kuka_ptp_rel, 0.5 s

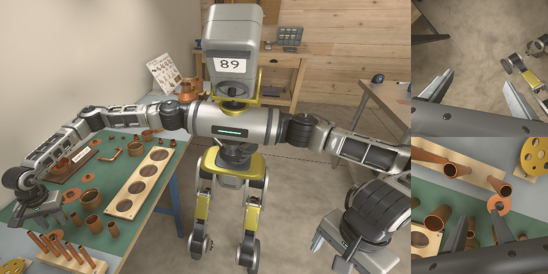R joints 80 80 -86 81 -91 83 -32, 408 -524 105, 0 0 -100, 55 -84 0, 40. L joints 96 63 -80 111 -81 104 2, 399 279 242, 0 0 -100, -74 -67 0, 86. Torso joints 365. Base. Camera 663 74 720, -79 -22 -57, -26 97 -2

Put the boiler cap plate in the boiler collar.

R: PTP_REL {A1 -7.54, A2 -5.06, A3 -1.86, A4 -16.79, A5 3.56, A6 -9.10, A7 0.12}
L: PTP_REL {A1 0.01, A2 0.06, A3 0.02, A4 0.08, A5 0.01, A6 -0.01, A7 0.02}
